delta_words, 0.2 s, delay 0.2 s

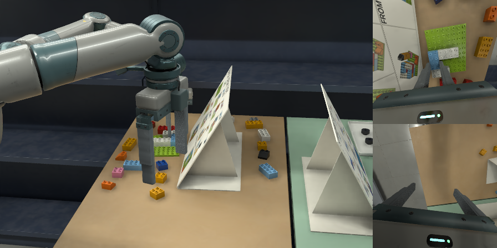R -52 472 882, 0 100 0, 44 0 90, 128. L -57 746 1610, 0 100 0, -100 0 2, 29. Base. Camera 1604, -1 40 91, 100 2 0

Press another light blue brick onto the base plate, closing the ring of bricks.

R right 0 L left 2 up 27 away 6 tipaway 0 close 1 B500500500
